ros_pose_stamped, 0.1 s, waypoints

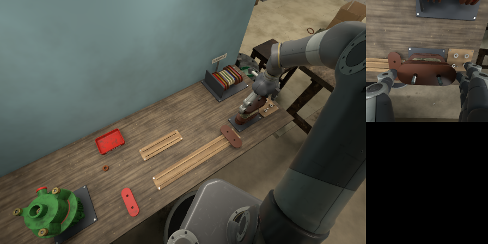R 611 124 165, 1 -1 -100, 88 -48 2, 144, tips 0 -85 176, 30 97 176, 0 83 178, -30 98 175. Base. Head 29 60. Camera -1 189 846, 44 24 -87, 49 -87 0
pose: {position: {x: 0.6109, y: 0.1241, z: 0.1652}, orientation: {x: 0.860, y: 0.510, z: 0.004, w: 0.007}}
gripper: {position: 0.1437}
thumb: {thumb_x: 0.0000, thumb_y: -0.0845, thumb_z: 0.1760}
index: {index_x: 0.0303, index_y: 0.0972, index_z: 0.1757}
middle: {middle_x: 0.0000, middle_y: 0.0825, middle_z: 0.1785}
ring: {ring_x: -0.0303, ring_y: 0.0984, ring_z: 0.1752}
base: {forward: 0.0000, left: 0.0000, turn_left: 0.000}
head: {pan: 0.507, tilt: 1.049}

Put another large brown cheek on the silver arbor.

pose: {position: {x: 0.6107, y: 0.1240, z: 0.1833}, orientation: {x: 0.859, y: 0.512, z: 0.006, w: 0.004}}
gripper: {position: 0.1523}
thumb: {thumb_x: 0.0000, thumb_y: -0.0902, thumb_z: 0.1759}
index: {index_x: 0.0303, index_y: 0.1035, index_z: 0.1718}
middle: {middle_x: 0.0000, middle_y: 0.0878, middle_z: 0.1784}
ring: {ring_x: -0.0303, ring_y: 0.1043, ring_z: 0.1714}
head: {pan: 0.501, tilt: 1.048}
